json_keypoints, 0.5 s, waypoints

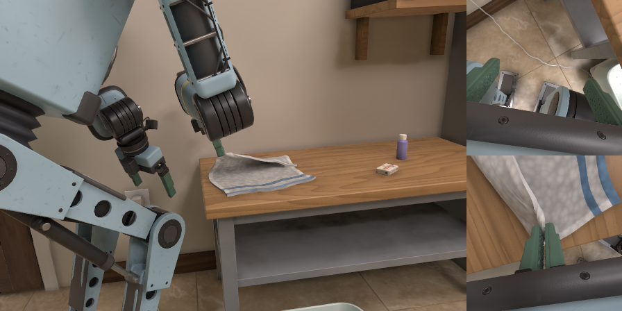R 382 -99 547, 19 -21 -96, -77 -64 -1, 5. L 183 -39 500, 36 9 -93, 7 -100 -7, 110. Camera -341 -722 822, 75 60 -29, 61 -79 -6
{"right": {"points": [359.3, -74.0, 661.7, 391.5, -91.2, 546.7, 372.6, -107.0, 546.4]}, "left": {"points": [139.0, -50.3, 611.5, 186.9, -104.1, 495.5, 178.2, 25.3, 504.8]}}

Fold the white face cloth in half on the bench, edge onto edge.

{"right": {"points": [318.1, -116.9, 632.7, 348.0, -137.5, 517.6, 325.6, -151.5, 517.3]}, "left": {"points": [139.0, -50.3, 611.3, 186.9, -104.1, 495.4, 178.2, 25.3, 504.7]}}
